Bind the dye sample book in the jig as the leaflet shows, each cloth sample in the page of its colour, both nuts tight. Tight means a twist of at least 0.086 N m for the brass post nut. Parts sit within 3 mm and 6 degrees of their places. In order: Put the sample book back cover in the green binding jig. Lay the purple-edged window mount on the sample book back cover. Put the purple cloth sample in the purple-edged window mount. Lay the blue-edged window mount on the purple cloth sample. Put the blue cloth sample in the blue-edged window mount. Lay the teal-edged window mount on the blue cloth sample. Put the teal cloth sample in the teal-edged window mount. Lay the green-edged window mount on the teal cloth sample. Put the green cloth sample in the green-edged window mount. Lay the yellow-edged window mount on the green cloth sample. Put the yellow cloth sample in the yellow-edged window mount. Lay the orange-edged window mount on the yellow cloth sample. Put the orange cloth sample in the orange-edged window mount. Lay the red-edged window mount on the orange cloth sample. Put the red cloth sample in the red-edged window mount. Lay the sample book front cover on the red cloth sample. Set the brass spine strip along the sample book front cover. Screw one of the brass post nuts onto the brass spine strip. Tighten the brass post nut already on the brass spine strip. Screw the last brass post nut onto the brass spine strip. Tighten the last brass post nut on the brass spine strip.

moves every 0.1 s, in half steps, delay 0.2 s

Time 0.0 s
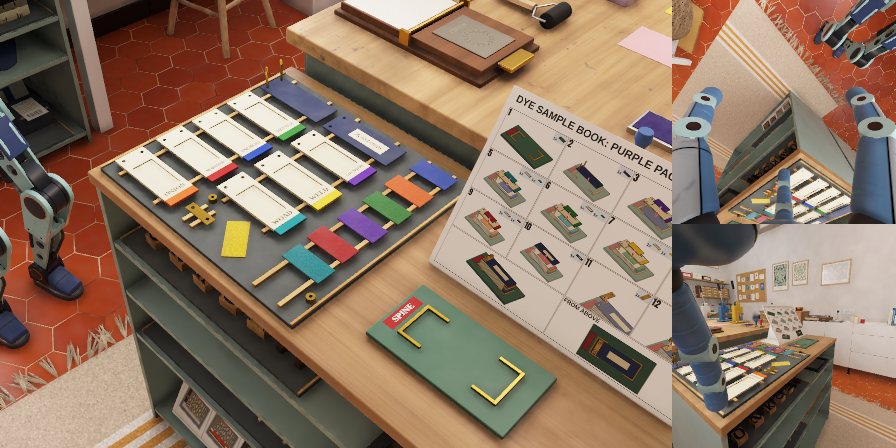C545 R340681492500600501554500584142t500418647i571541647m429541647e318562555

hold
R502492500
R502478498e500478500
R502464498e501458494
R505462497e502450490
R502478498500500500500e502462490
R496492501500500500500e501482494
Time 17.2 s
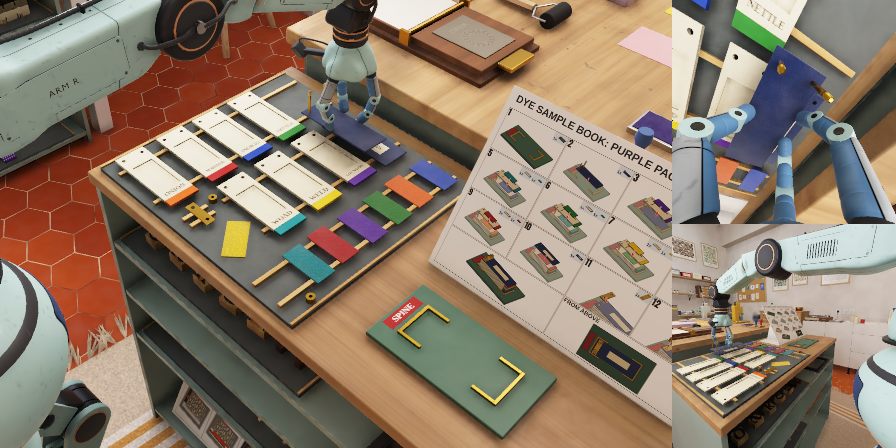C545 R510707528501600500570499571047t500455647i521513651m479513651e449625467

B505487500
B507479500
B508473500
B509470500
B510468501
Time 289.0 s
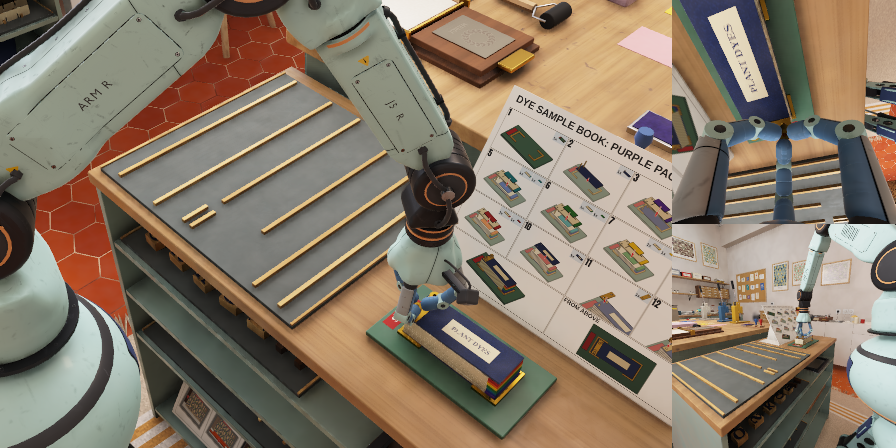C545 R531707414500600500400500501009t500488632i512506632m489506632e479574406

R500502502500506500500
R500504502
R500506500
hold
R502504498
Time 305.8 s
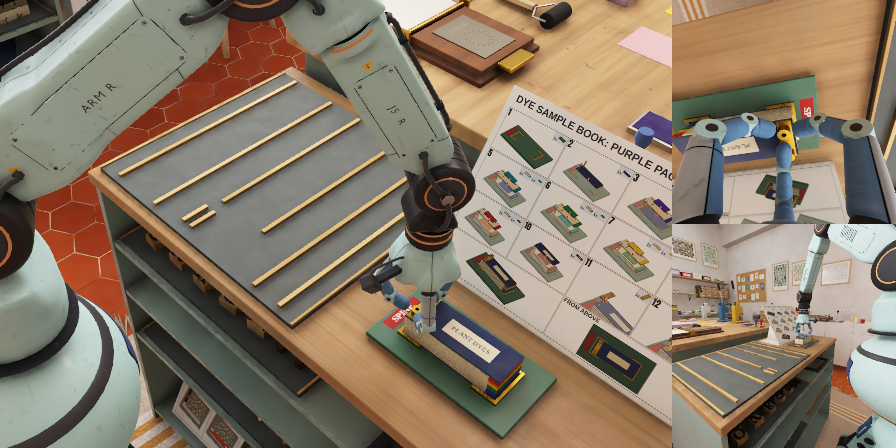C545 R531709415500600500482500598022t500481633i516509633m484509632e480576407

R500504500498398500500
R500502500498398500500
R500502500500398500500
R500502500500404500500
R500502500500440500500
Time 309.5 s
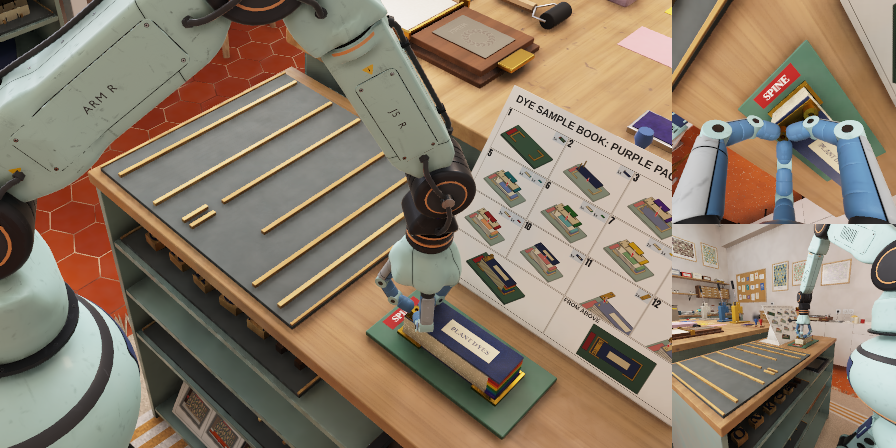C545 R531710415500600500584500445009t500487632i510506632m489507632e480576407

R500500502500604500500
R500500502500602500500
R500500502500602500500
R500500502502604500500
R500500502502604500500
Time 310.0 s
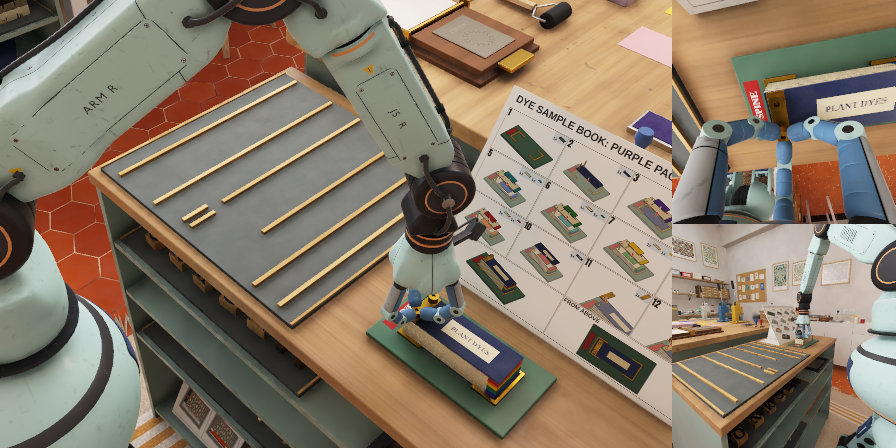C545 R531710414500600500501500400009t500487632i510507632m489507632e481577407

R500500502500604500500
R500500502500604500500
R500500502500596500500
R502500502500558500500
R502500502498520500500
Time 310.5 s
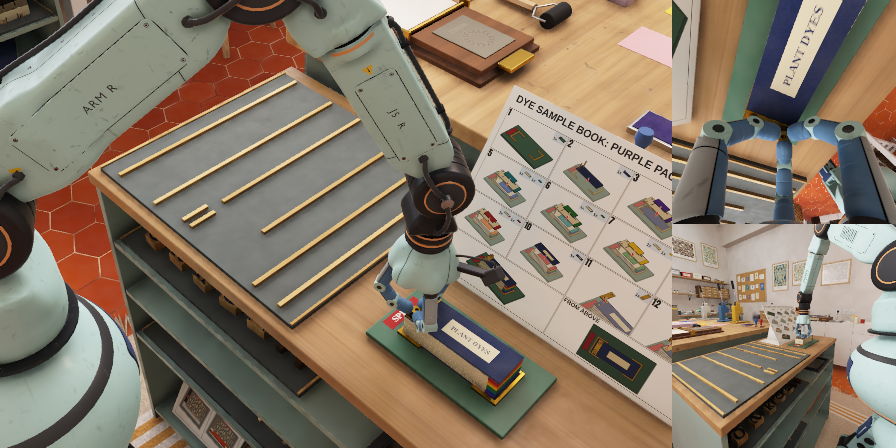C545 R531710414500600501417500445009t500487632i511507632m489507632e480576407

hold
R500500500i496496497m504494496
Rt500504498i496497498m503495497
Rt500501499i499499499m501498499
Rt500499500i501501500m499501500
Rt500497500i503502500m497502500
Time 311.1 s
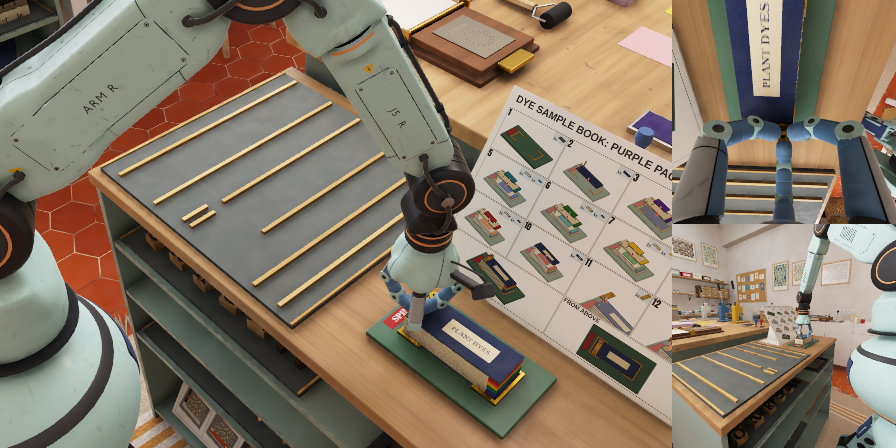C545 R531710415500600500405500469010t500486632i511507632m489507632e480576407

Rt500496500i504503500m496502500
Ri503502500
Rt500498500i503501500
Rt500499500m498501500
R500500500500492500500t500499500
R500498500500456500500
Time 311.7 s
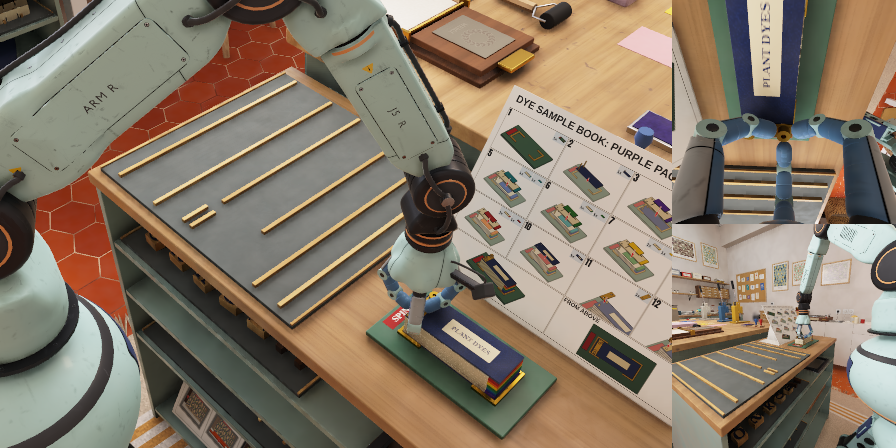C545 R531710415500600500405500468020t500482632i516509632m485509632e480576407

R500498500500418500500
R500498500500400500500
R500498500500396500500
R500498500500398500500
R500498500500396500500
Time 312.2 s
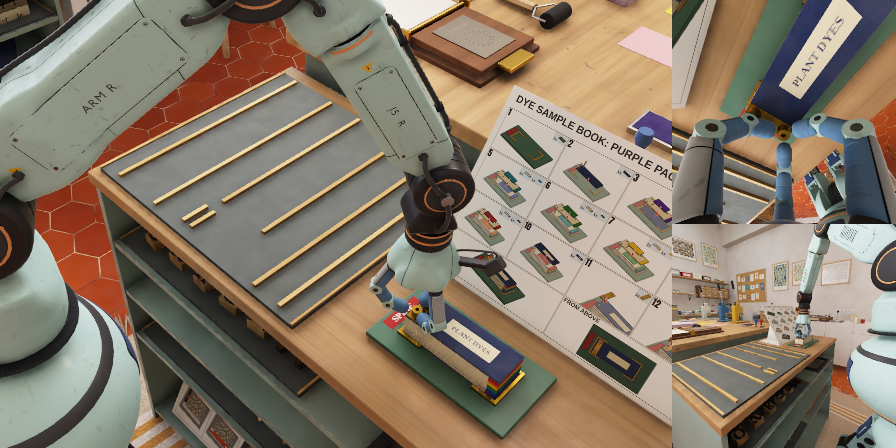C545 R531709415500600500441500419021t500481632i516509632m484510632e480576407

R500498500500396500500
R500498500498396500500
R500498500498396500500
R500500500500398500500
R500500500500398500500
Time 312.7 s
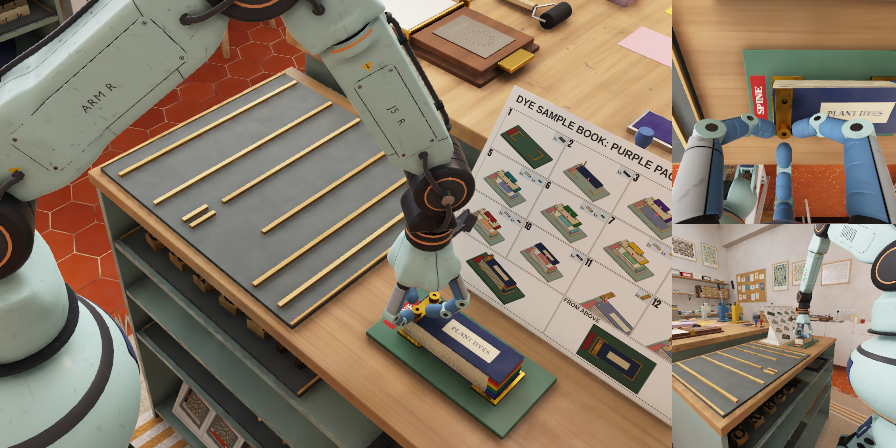C545 R531709415500600500536500407022t500481632i516509632m484510632e480576407

R500500500500398500500
R502500500500398500500
R502500500498396500500
R500500500498396500500
R500500500500396500500
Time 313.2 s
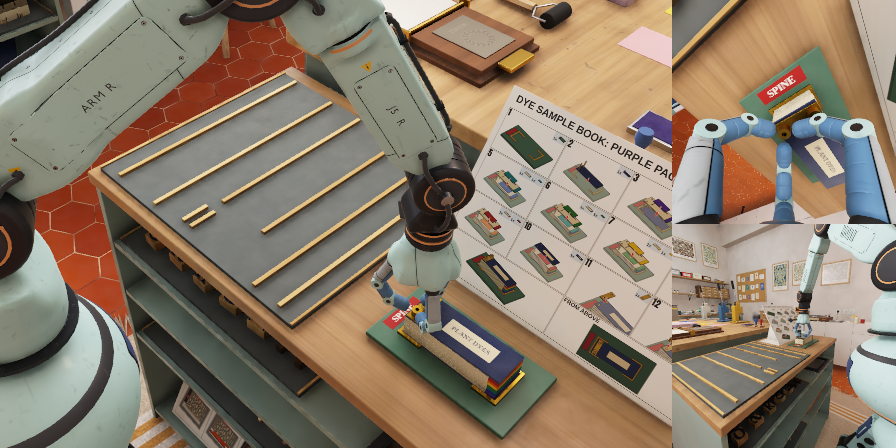C545 R531709415500600500598500478022t500481632i516509632m484510632e480576407

R500500500500398500500
R500500500498396500500
R500500500498398500500
R500500500500396500500
R500500500500396500500
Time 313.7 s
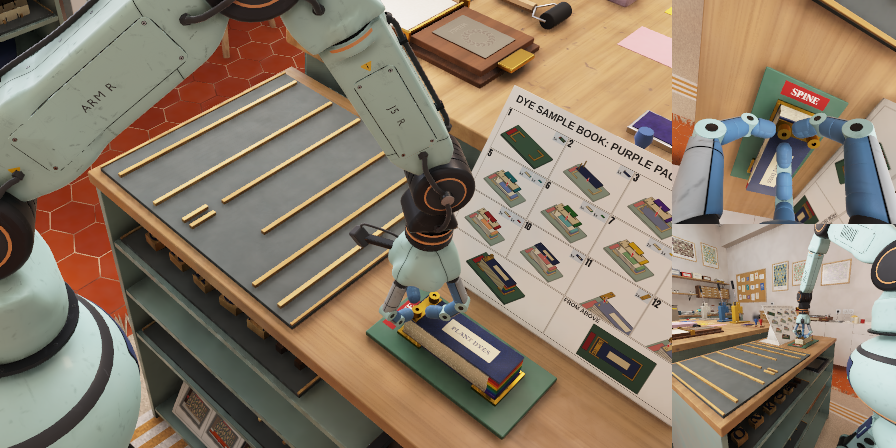C545 R531709415500600500571500570022t500481632i516509632m484510632e480576407

R500500500498398500500
R500500500498398500500
R500502500498398500500
R500502500500396500500
R500502500500396500500
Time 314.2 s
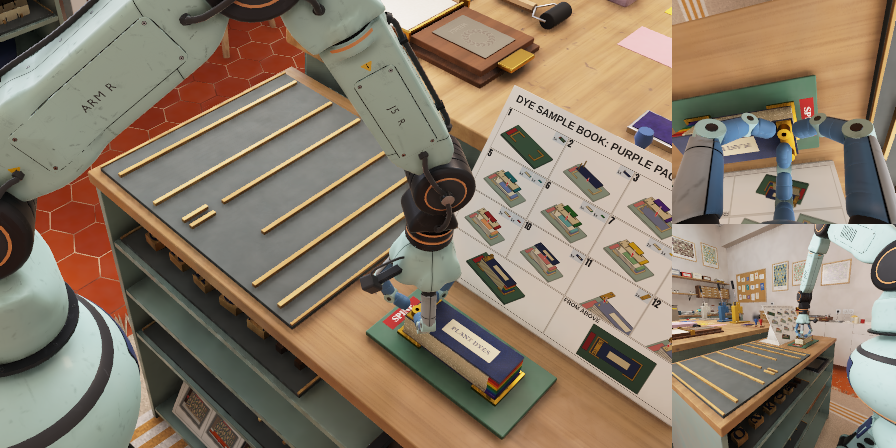C545 R531709415500600500481500598022t500481632i516509632m484510632e480576407

R500502500498396500500
R500504500498396500500
R500504500500396500500
R500502500500404500500
R498502500500440500500
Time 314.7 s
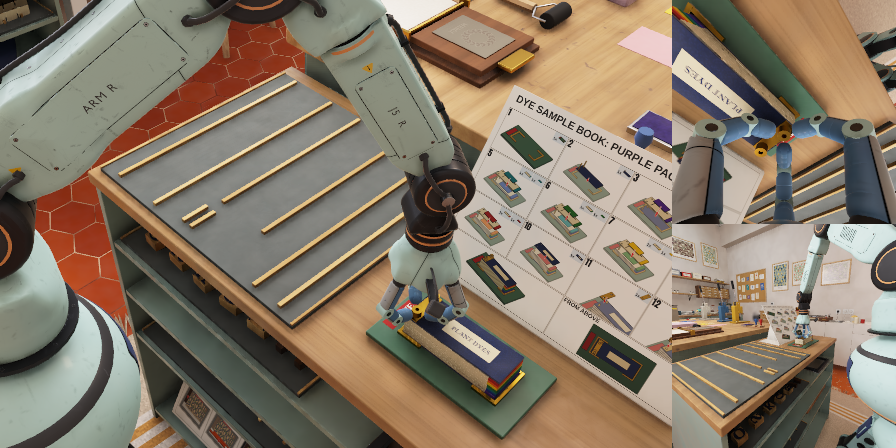C545 R531710415500600500407500538022t500481632i516509632m484510632e480576407

hold
R500500500
hold
Rt500505500i496498500m504498500
hold
Rt500505500i496498500m504498500
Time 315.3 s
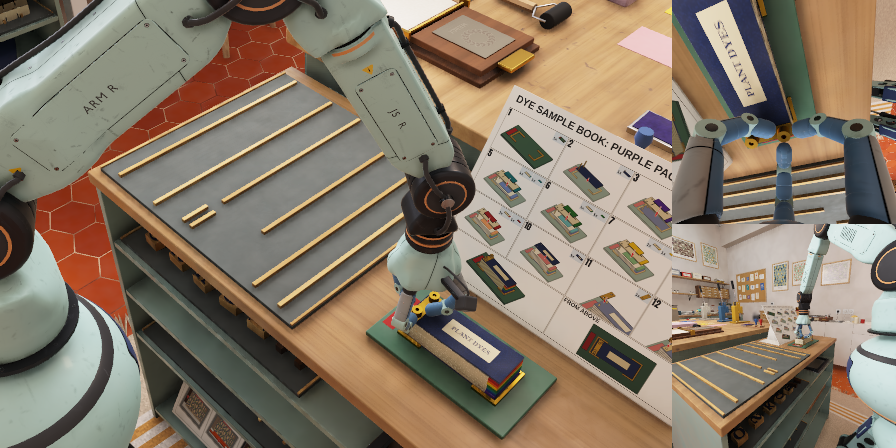C545 R531710415500600500400500503021t500481632i516509632m484510632e481577407

Rt500504500i496498500m504498500
Rt500500499i499500499m501499499
Rt500501498i497498497m503498497
Rt500503497i495497496m505497496
Rt500505497i494496496
R500500500500506500500m505497497
R500500500500544500500
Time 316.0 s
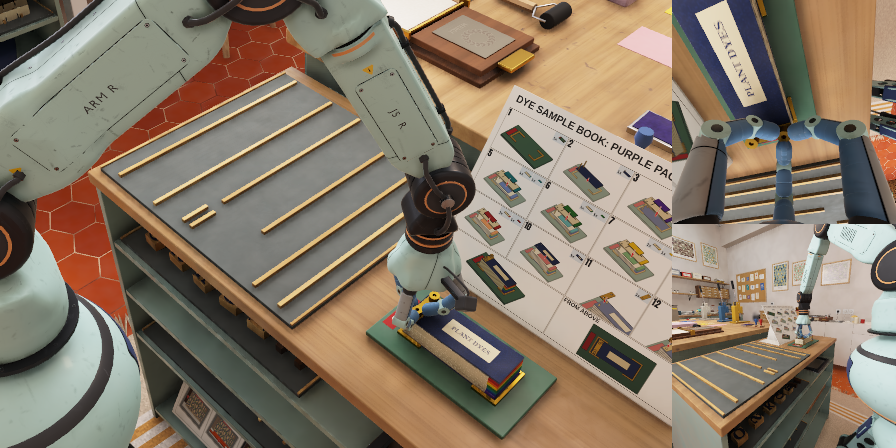C545 R531710415500600500400500503011t500486632i511506631m489507631e481577407

R500500500500582500500
R500500500500598500500
R500500500500602500500
R500500500500604500500
R500500500500604500500
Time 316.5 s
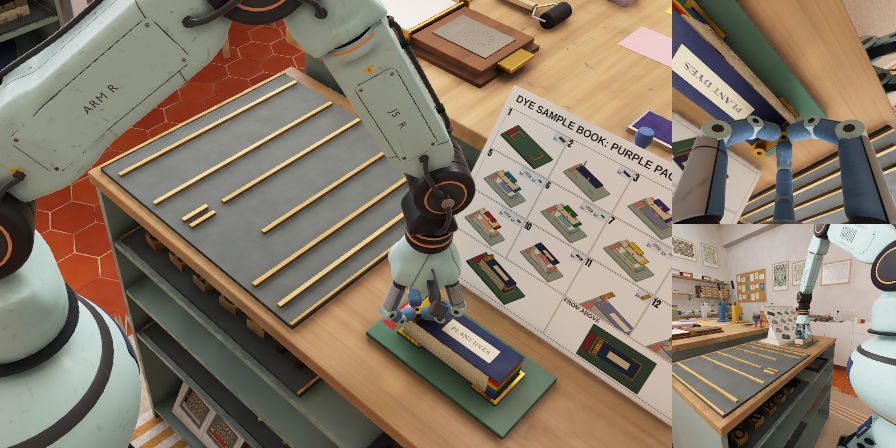C545 R531710415500600500415500552010t500487632i511506631m489507631e481577407

R500500500500604500500
R500500500502602500500
R500500500502604500500
R500500500500604500500
R500500500500604500500i494498497m504495497
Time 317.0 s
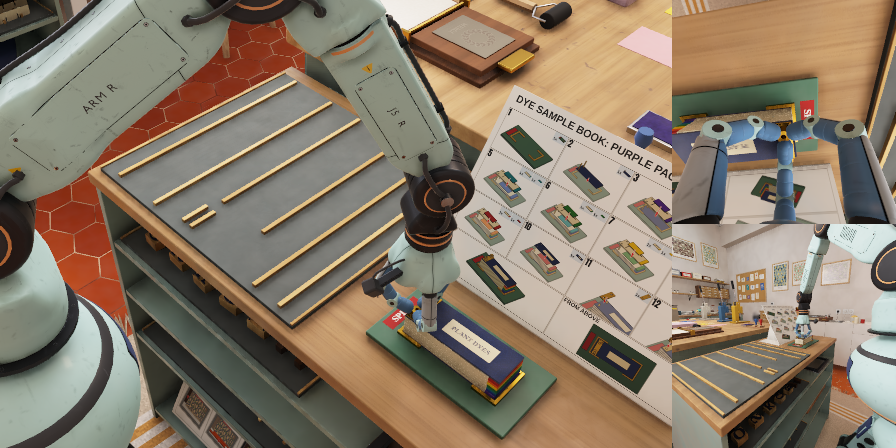C545 R531710415500600500496500600009t500487631i511505631m489507631e480576407

R500500500502604500500
R500500498502602500500
R500502498500604500500
R500502500500604500500
R500500500502604500500
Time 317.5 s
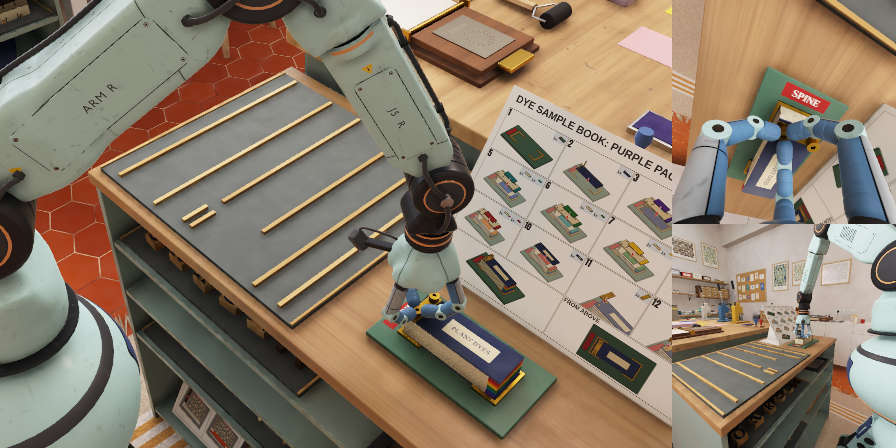C545 R531710415500600500582500558009t500487631i511505632m489507631e480576407

R500500500502604500500
R500500500500602500500
R500502500500602500500
R500502500502604500500
R500502500502602500500
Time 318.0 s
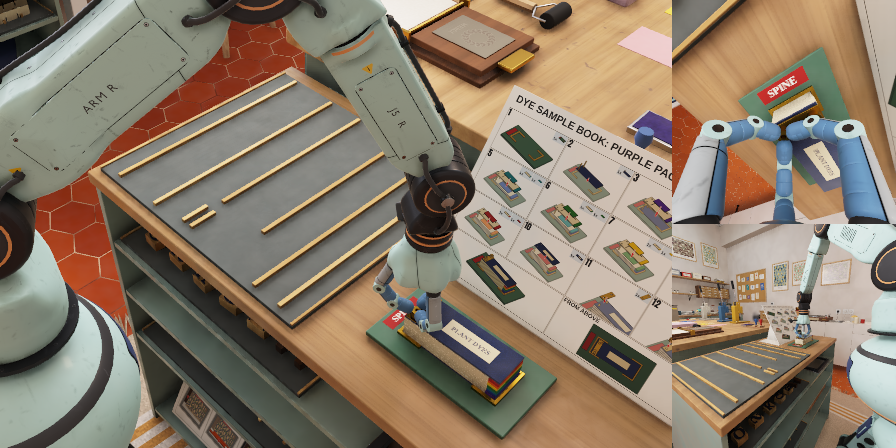C545 R531710415500600500593500463009t500487631i511505632m489507631e480576407

R500502500500602500500
R498502500500604500500
R498500502500602500500i494499496m504495496
R500500502500604500500
R500502500500604500500
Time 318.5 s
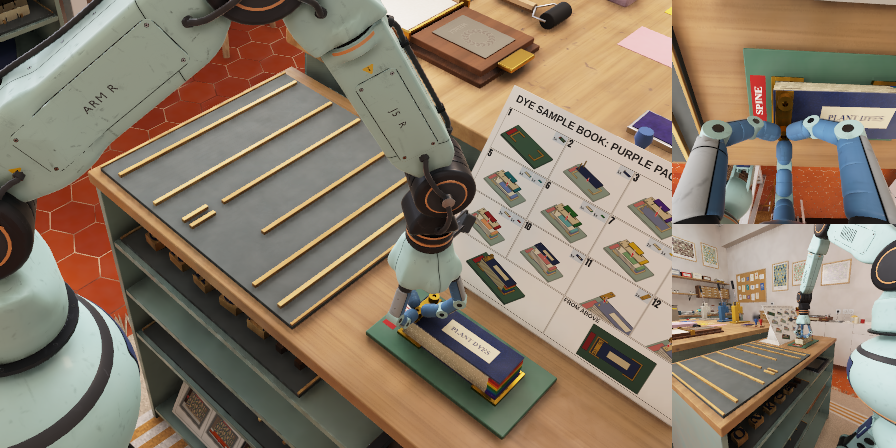C545 R531710414500600500521500402009t500487631i511505632m489507631e480576407

R500502500502602500500
R500500502502602500500
R500500502500604500500t500503499
R500500502500596500500
R500500502500558500500
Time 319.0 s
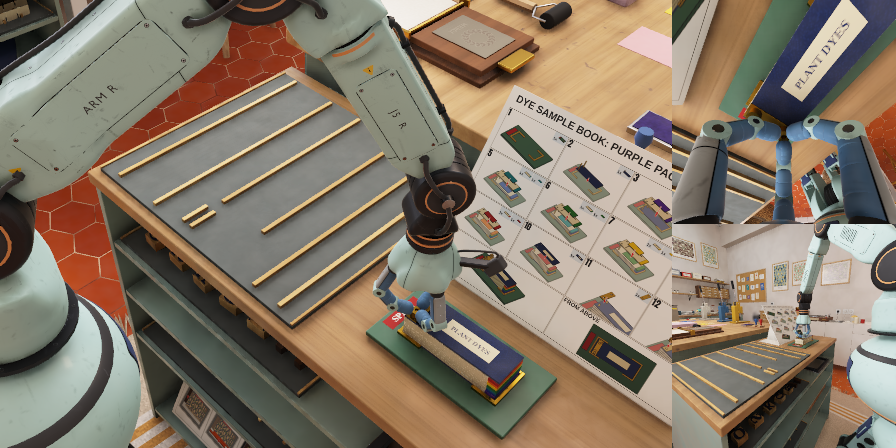C545 R531710414500600501430500429009t500487631i511506631m488506631e481577407

R500502502500520500500
hold
hold
Ri495499497m504497498
Rt500501499i498500499m501499499
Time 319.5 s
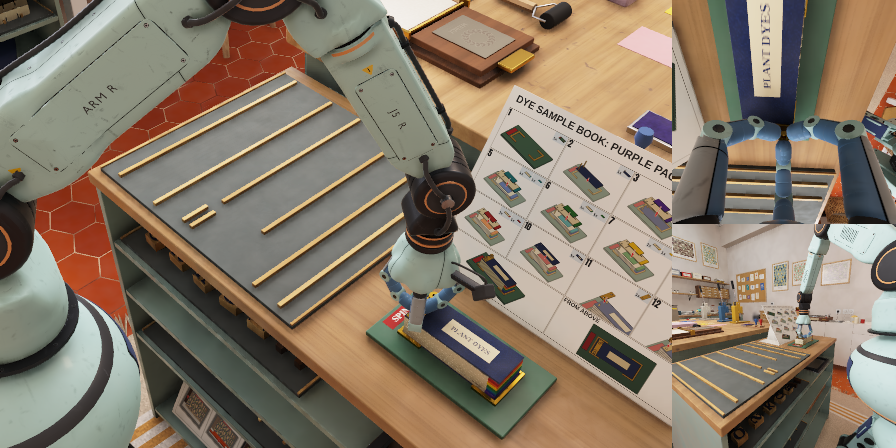C545 R531710414500600500405500469009t500487632i511506631m488506631e480576407

Rt500499500i501500500m499501500
Rt500496500i503502500m497502500
Rt500496500i504502500m496502500
R500500500t500497500
Rm499500500
Rt500498501i501501501m499501501
R500500500500492500500i501501501
R500498500498456500500
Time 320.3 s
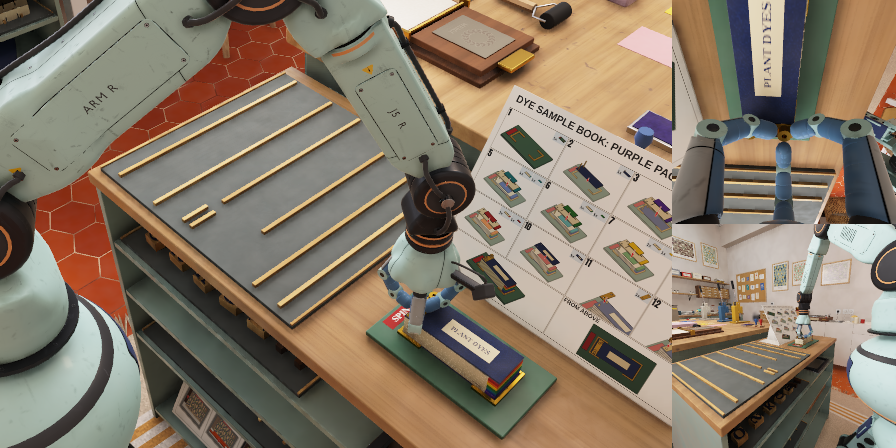C545 R531710415500600500405500468018t500483632i515508632m485508631e480577407

R500498500498418500500m499501501
R500498500500400500500i501501500
R500498500500396500500
R500498500500398500500
R500498500500398500500t500499500
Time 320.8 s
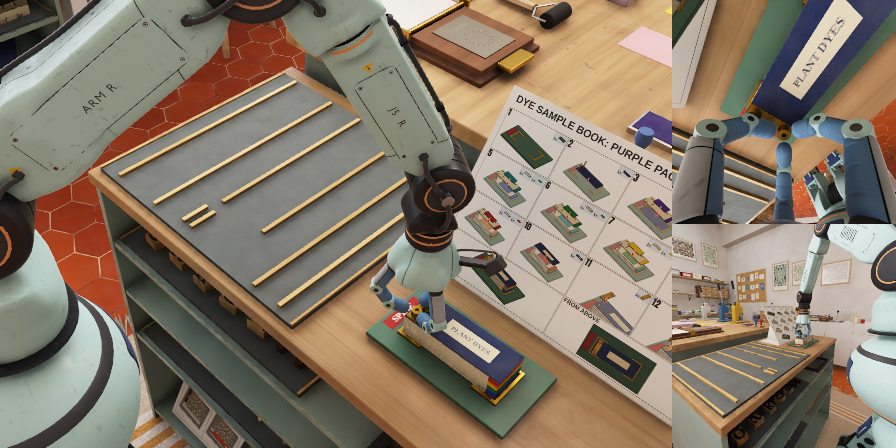C545 R531709415500600500442500418021t500482632i516509632m484509632e480576407

R500498500500398500500
R500498500498398500500
R500500500498398500500
R500500500500398500500
R500500500500396500500
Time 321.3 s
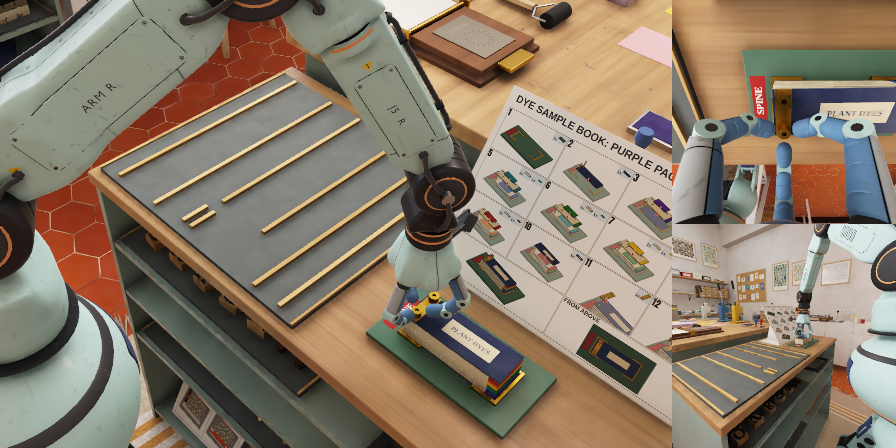C545 R531709415500600500535500406022t500481632i517510632m484509632e480576407

R500500500500396500500
R500500500500398500500
R502500500500398500500
R500500500498396500500
R500500500498398500500
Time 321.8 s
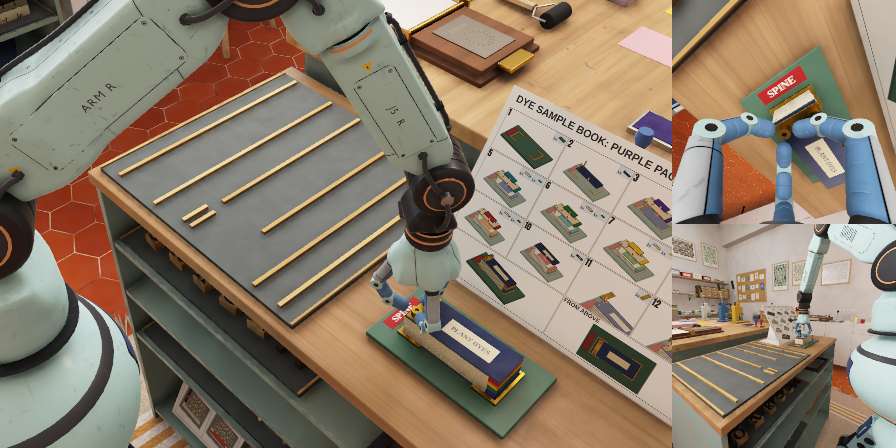C545 R531709415500600500598500478022t500481632i517510632m484509632e480576407

R500500500500396500500
R500500500500398500500
R500500500498398500500
R500500500498398500500
R500500500500398500500
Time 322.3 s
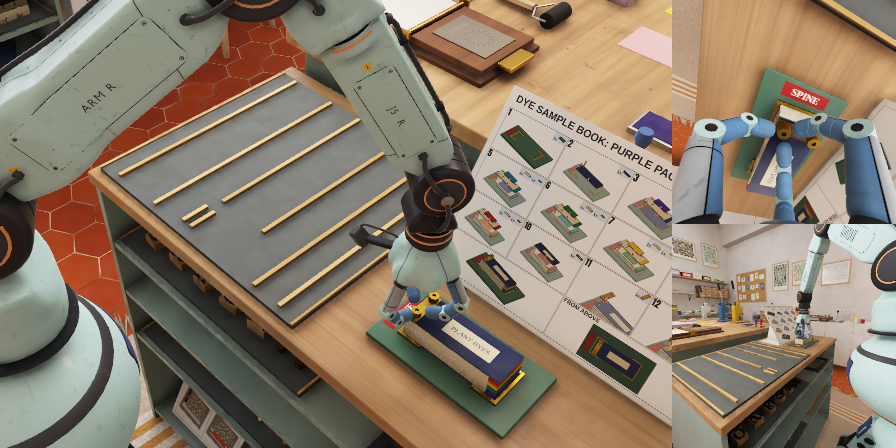C545 R531709415500600500572500569022t500481632i517510632m484509632e480576407

R500500500500396500500
R500500500498396500500
R500500500498398500500
R500502500498398500500
R500502500500398500500
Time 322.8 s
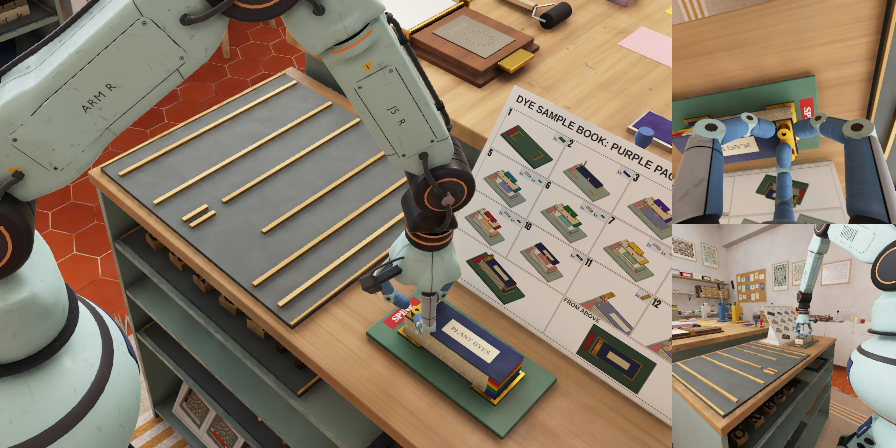C545 R531709415500600500482500598022t500481632i517510632m484509632e480576407

R500502500500396500500
R500504500498398500500
R500504500498398500500
R500502500500404500500
R500502500500440500500
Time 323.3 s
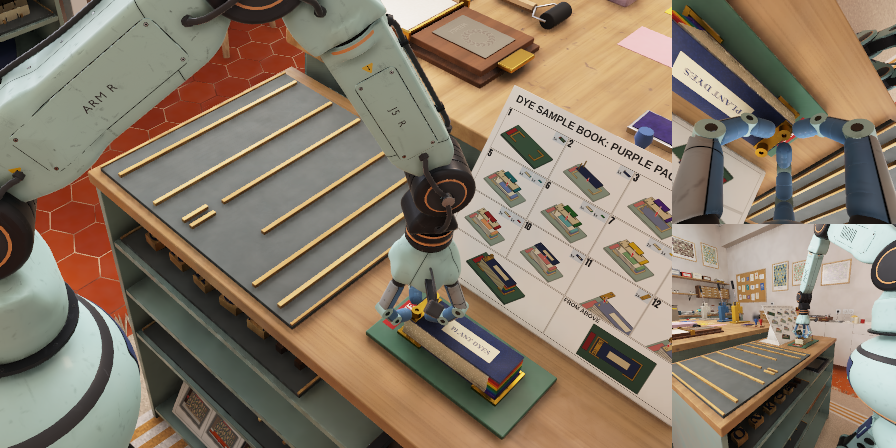C545 R531710415500600500408500539022t500481632i517510632m484509632e480576407

hold
R500500500
hold
Rt500505500i496498500m504498500
hold
Rt500505500i496498500m504498500
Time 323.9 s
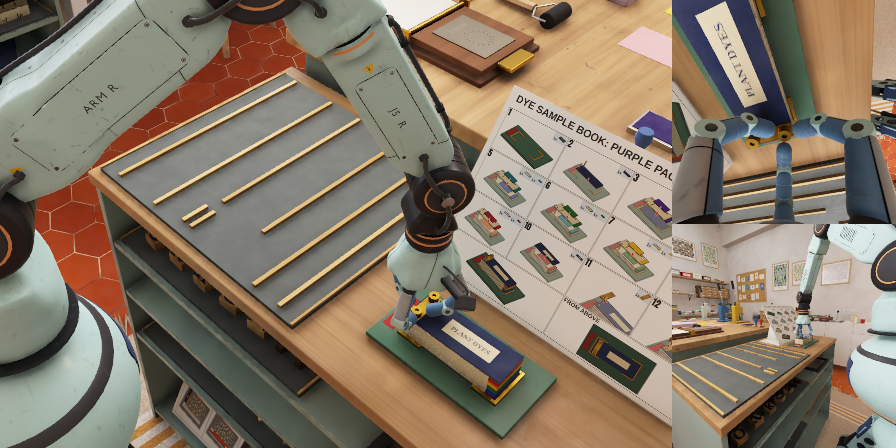C545 R531710415500600500400500504022t500481632i517509632m484509632e480577407

Rt500504500i496498500m504497500
Rt500504500i496498500m504497500
Rt500502498i496498497m504498497
Rt500508494i488493490m512493490
Rt500514488i481488481m519489481
R500500500500506500500t500516488i479487480m521488480
R500500500500542500500
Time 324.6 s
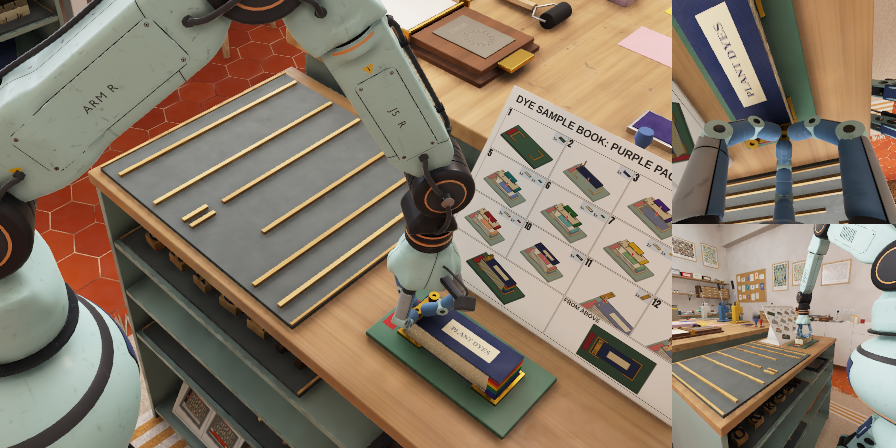C545 R531710415500600500400500504009t500488632i511507632m489506632e480576407

R500500500502580500500t500512491i483490485m517490485
R500500500502598500500t500511491i484490486m516490486
R500500500500600500500t500513490i482489484m518489484
R500500500500600500500t500515488i480488481m520488481
R500500500500600500500i479488480m521488480
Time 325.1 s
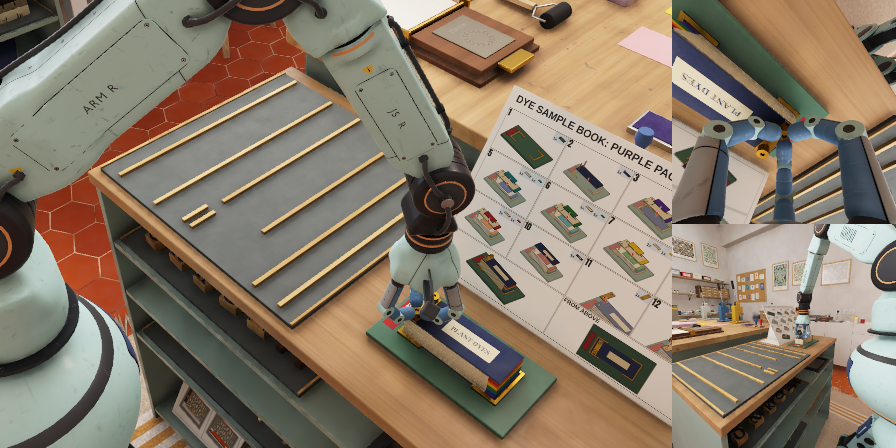C545 R531710415500600500420500560009t500488632i511507632m489506632e480576407

R500500500502600500500
R498500500502600500500t500516487m519487480
R498500500500600502500
R498500500500602502500t500514489i480490482m517487483
R498500502500600500500t500516487i478488479m519486480
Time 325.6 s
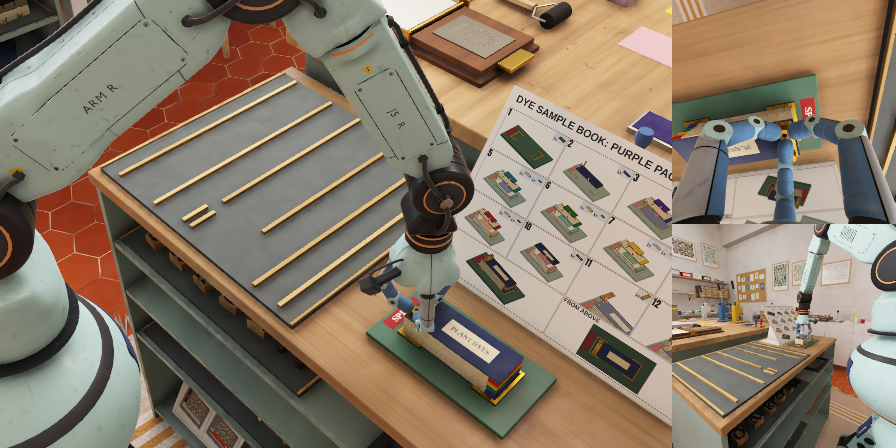C545 R531710414501600500504500600009t500488632i512506632m490507632e480576407

R500500502500600500500
R500500502502600500500
R500500502502600500500
R500500500502602500500
R500500502500600500500
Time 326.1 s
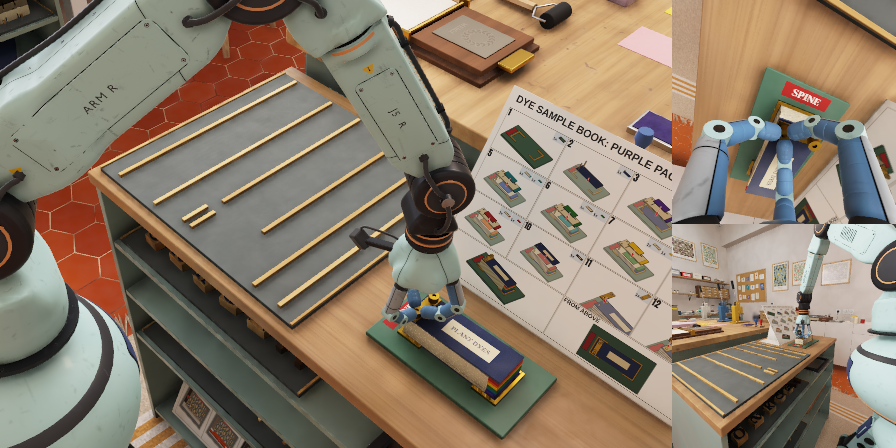C545 R531710414500600500584500555009t500488632i511506632m490507632e480576407

R500500502500600500500
R500500502500602500500
R498502500500600500500
R498502500500600500500
R500502500500602500500
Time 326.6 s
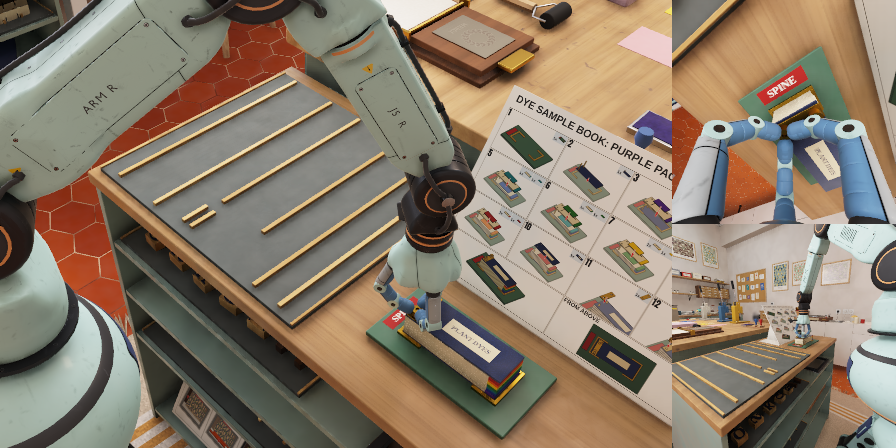C545 R531710415500600500593500462009t500488632i512506632m490507632e480576407

R502500500500600500500
R502500500502600500500t500513490i481491484m514487486
R502500500502602500500t500511491i483493486m512488488
R500500500500602500500t500513490i481492484m514487486
R500500500500594500500t500511491i482494486m512488488
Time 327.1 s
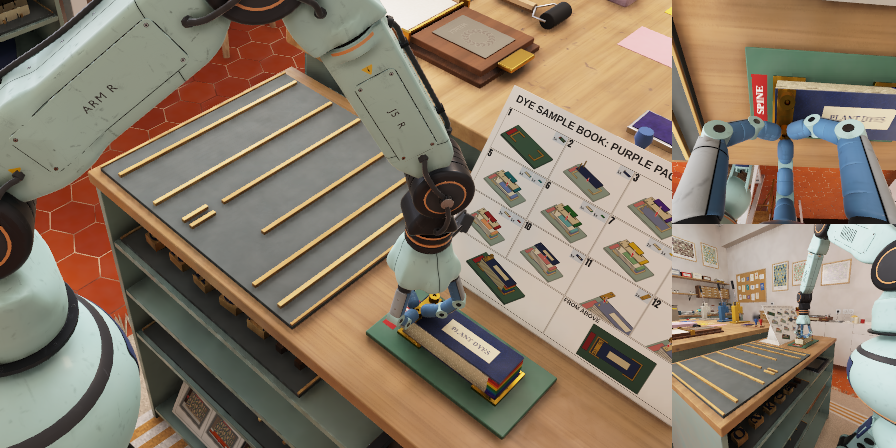C545 R531710415500600500522500403009t500488632i512505632m491507632e480576407

R500500500500558500500
Rt500513490i479495483m513486486
Rt500514489i477494481m515484483
Rt500516487i475493478m517483480
R500502500500506500500
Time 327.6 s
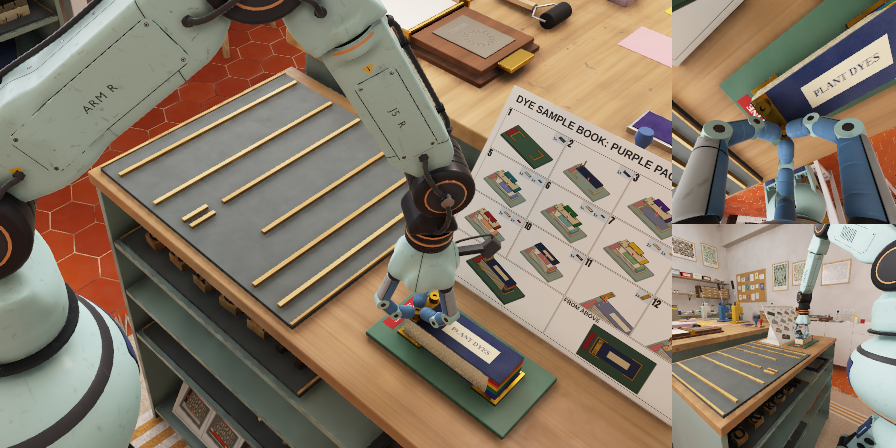C545 R531710415500600500469500405009t500488632i513504632m491508632e480576407

R500502500500534500500t500515488
R500500500500558500500i475494478m517482481
R500500500500544500500
hold
hold
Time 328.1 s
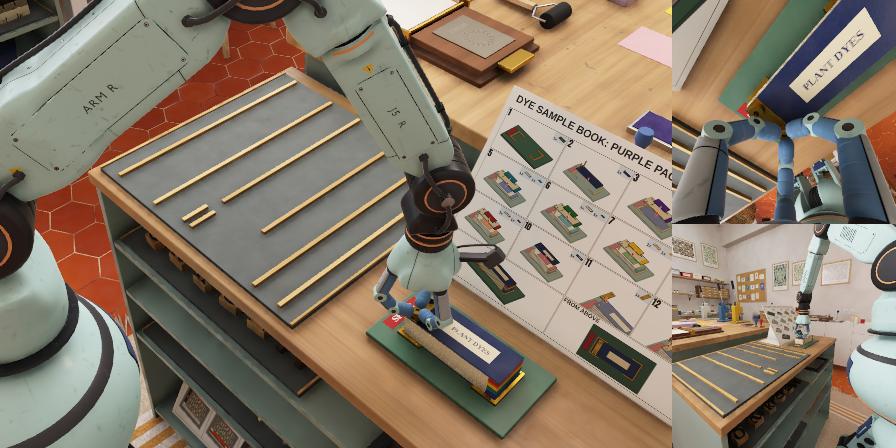C545 R531710415500600500445500417009t500488632i513504632m491508632e480576407

hold
R500502500500534500500i474495478m516481480
R500502500500562500500
R500502500500546500500
R500502500500518500500
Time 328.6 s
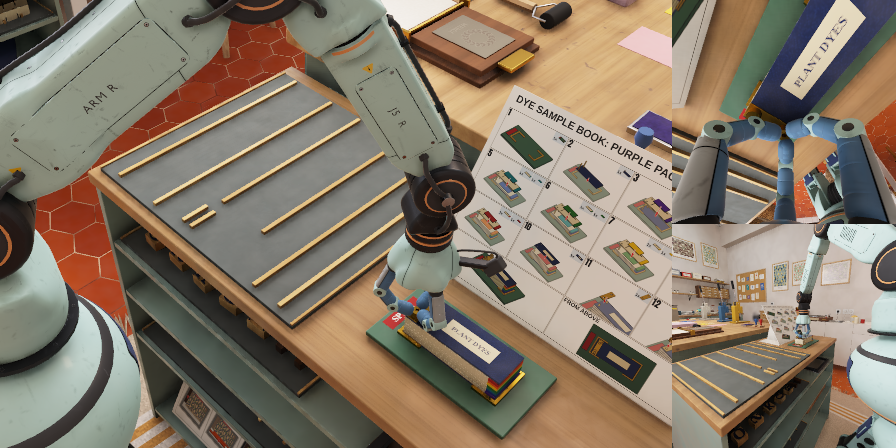C545 R531710415500600500429500429009t500488632i513504632m491508632e480576407

hold
hold
Rt500512491i482492485m515487485
Rt500504497i492498496m505494496
Rt500499500i501500500m499500500
Rt500497500i503502500m497502500
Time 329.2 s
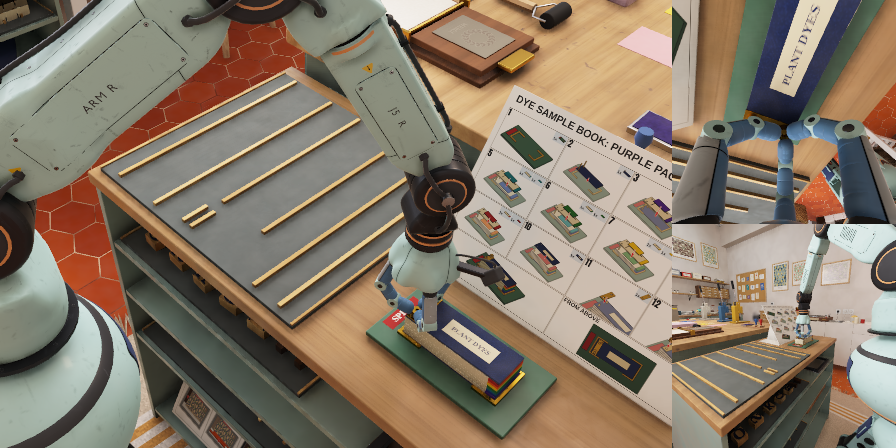C545 R531710415500600500420500440009t500488632i512506632m490508632e480576407

R500502500t500495500i505503500m495503500
Rt500484500i514509500m485507500
Rt500482501i511507501m487506501
Rt500483502i507505501m491503501
Rt500488503
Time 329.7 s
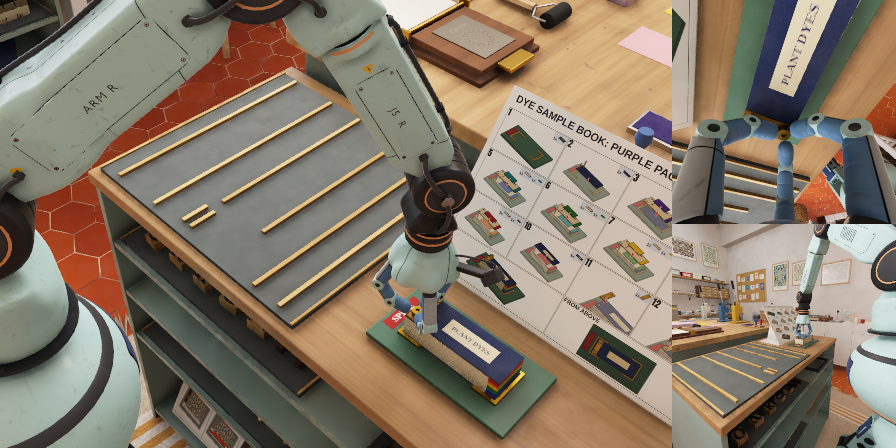C545 R531710415500600500420500440022t500482631i518509632m484511632e480576407

Ri500501500
Rt500493504
hold
Rt500495505
Rt500496505
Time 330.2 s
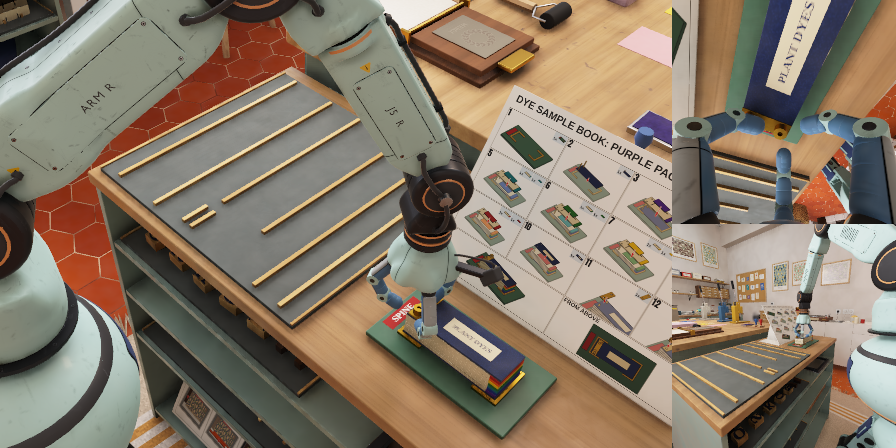C545 R531709414500600500420500440042t500469630i524514633m476514633e480576407

Rt500496505
Rt500496505
R502504502
R502492502
R502474500
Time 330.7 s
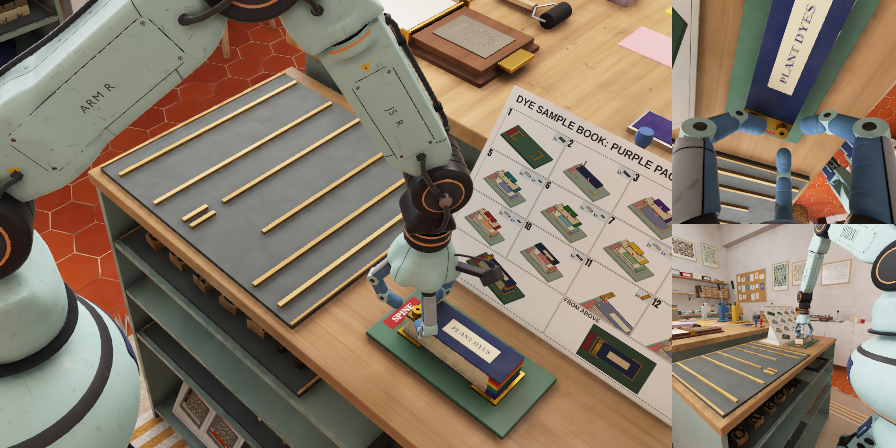C545 R531709414501600500420501440040t500472632i524514632m476514633e480576407

R498448498t500497502
R491426493t500503498
R486412488t500505497
R484414483
R484426483
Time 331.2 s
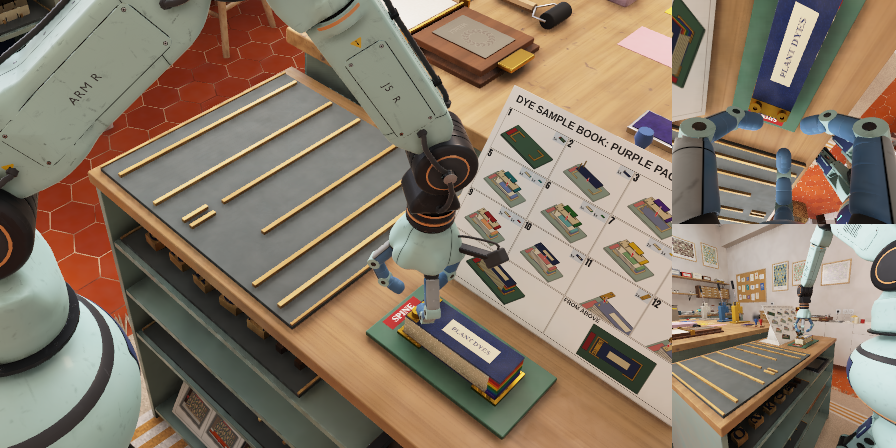C545 R530698414500600500420500440043t500467636i524514632m476514633e474569405

R486448486t500501499
R493472493
hold
R502500500
hold
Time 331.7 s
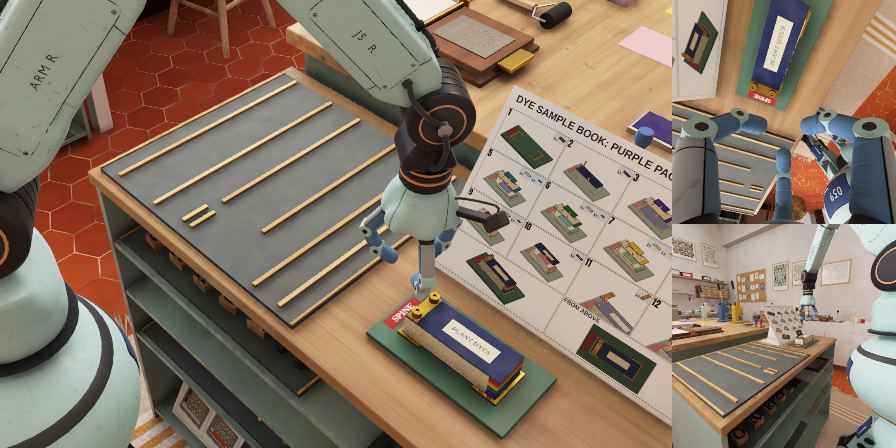C545 R526681410500600500420500440040t500472633i524514632m476514633e463559402

hold
hold
hold
hold
hold
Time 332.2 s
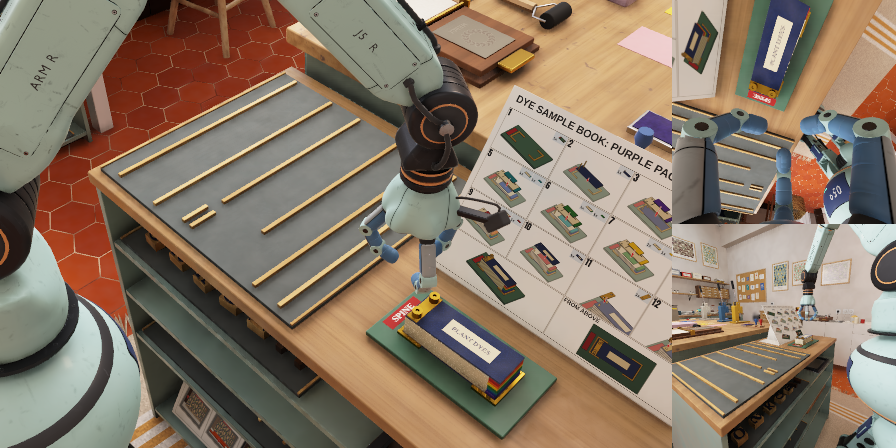C545 R527681410500600500420500440040t500472633i524514632m476514633e463559402

hold
hold
hold
hold
